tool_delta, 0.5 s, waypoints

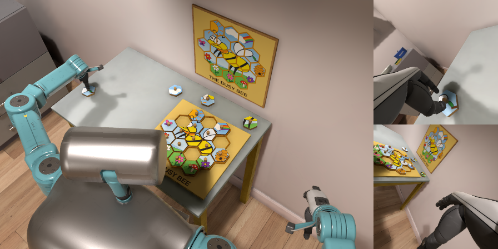R 290 912 350, 0 100 0, 24 0 97, 96, tips 15 -12 123, 21 106 124, 4 106 125. L -508 1051 1025, 0 100 0, 52 0 -86, 13, tips 15 -27 124, 15 -67 126, 6 -44 74. Base. Camera 1104, -4 80 60, 100 5 0

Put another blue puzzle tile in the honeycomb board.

L500500525500500500494t500498500i500505500m500500500 B500500500
